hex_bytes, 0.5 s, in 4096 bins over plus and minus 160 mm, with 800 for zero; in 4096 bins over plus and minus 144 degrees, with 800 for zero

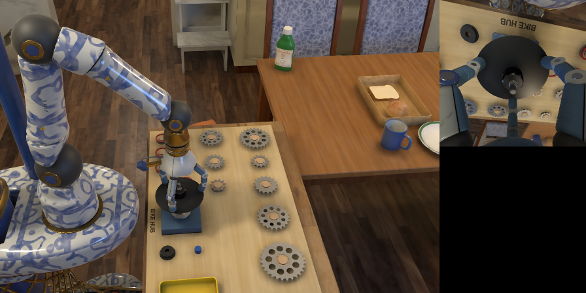R -93 869 809, 0 100 0, 25 0 97, 100, tips 0 -57 147, 52 29 146, -50 29 146. Base. Camera 995, 1 66 75, 100 -1 0

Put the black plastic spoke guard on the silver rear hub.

8038128788008008003B38006EF8119408C581E6AA8C6822800800800
